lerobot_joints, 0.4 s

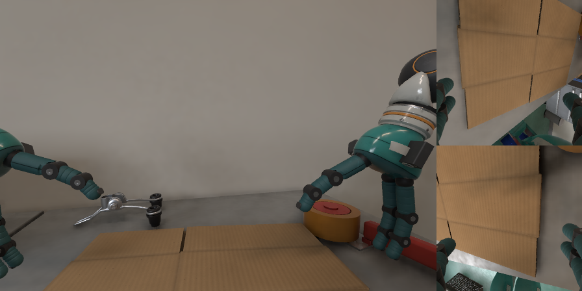R joints 67 120 -72 128 -53 40 -58, 352 -345 92, 18 44 -88, -36 -80 -47, 125, tips 0 -73 145, 12 70 147, -12 70 147. L joints 95 49 -72 78 -55 71 -73, 516 27 104, -27 -58 -77, -31 -70 64, 126, tips 0 73 145, 12 -72 147, -12 -72 147. Torso joints 431. Base. Camera 184 -43 231, 88 -47 -9, -47 -88 0
{"right_j1.pos": 66.6, "right_j2.pos": 119.8, "right_j3.pos": -71.5, "right_j4.pos": 128.2, "right_j5.pos": -53.3, "right_j6.pos": 39.7, "right_j7.pos": -58.3, "right_grip.pos": 99, "right_thumb_x.pos": 0.0, "right_thumb_y.pos": -72.5, "right_thumb_z.pos": 145.4, "right_index_x.pos": 11.5, "right_index_y.pos": 69.5, "right_index_z.pos": 146.9, "right_middle_x.pos": -11.5, "right_middle_y.pos": 69.5, "right_middle_z.pos": 146.9, "left_j1.pos": 94.7, "left_j2.pos": 49.1, "left_j3.pos": -71.5, "left_j4.pos": 77.8, "left_j5.pos": -55.4, "left_j6.pos": 71.4, "left_j7.pos": -73.2, "left_grip.pos": 100, "left_thumb_x.pos": 0.0, "left_thumb_y.pos": 72.6, "left_thumb_z.pos": 145.3, "left_index_x.pos": 11.5, "left_index_y.pos": -72.2, "left_index_z.pos": 146.5, "left_middle_x.pos": -11.5, "left_middle_y.pos": -72.2, "left_middle_z.pos": 146.5, "t1.pos": 431.2, "forward.pos": 0.0, "left.pos": 0.0, "turn_left.pos": 0.0}

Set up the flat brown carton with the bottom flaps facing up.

{"right_j1.pos": 63.0, "right_j2.pos": 116.0, "right_j3.pos": -71.5, "right_j4.pos": 127.0, "right_j5.pos": -61.5, "right_j6.pos": 38.0, "right_j7.pos": -53.5, "right_grip.pos": 77, "right_thumb_x.pos": 0.0, "right_thumb_y.pos": -59.5, "right_thumb_z.pos": 145.7, "right_index_x.pos": 11.5, "right_index_y.pos": 51.4, "right_index_z.pos": 147.2, "right_middle_x.pos": -11.5, "right_middle_y.pos": 51.4, "right_middle_z.pos": 147.2, "left_j1.pos": 91.7, "left_j2.pos": 47.9, "left_j3.pos": -72.1, "left_j4.pos": 76.3, "left_j5.pos": -56.8, "left_j6.pos": 69.5, "left_j7.pos": -75.6, "left_grip.pos": 81, "left_thumb_x.pos": 0.0, "left_thumb_y.pos": 59.8, "left_thumb_z.pos": 145.7, "left_index_x.pos": 11.5, "left_index_y.pos": -55.5, "left_index_z.pos": 146.8, "left_middle_x.pos": -11.5, "left_middle_y.pos": -55.5, "left_middle_z.pos": 146.8, "t1.pos": 431.2, "forward.pos": -0.1, "left.pos": 0.2, "turn_left.pos": 0.0}
